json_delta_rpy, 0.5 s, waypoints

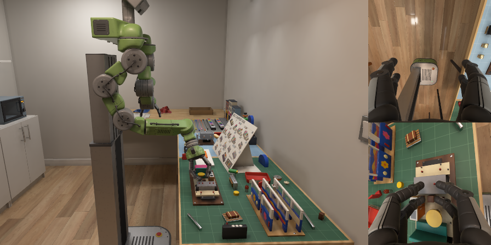R 394 -269 880, 30 -47 -83, -94 0 -34, 22, tips 18 -18 146, 18 20 147, -18 17 146, -18 -18 147. L 68 548 1006, 0 -1 -100, 100 1 0, 126, tips 18 74 147, 18 -74 147, -18 -74 147, -18 74 147. Base. Camera 267 -1334 1407, 3 97 -24, 100 -3 0

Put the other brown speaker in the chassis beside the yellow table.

{"right": {"position": {"x": 4.8, "y": 0.1, "z": 18.6}, "rotation": {"roll": 0.0, "pitch": -0.1, "yaw": 0.0}, "thumb": {"thumb_x": 0.0, "thumb_y": 0.3, "thumb_z": -0.2}, "index": {"index_x": 0.0, "index_y": -1.6, "index_z": -0.2}, "middle": {"middle_x": 0.0, "middle_y": 0.3, "middle_z": 0.1}, "ring": {"ring_x": 0.0, "ring_y": 0.0, "ring_z": -0.3}}, "left": {"position": {"x": 0.9, "y": -0.2, "z": 0.0}}, "base": {"forward": 0.1, "left": 0.3, "turn_left": 0.0}}
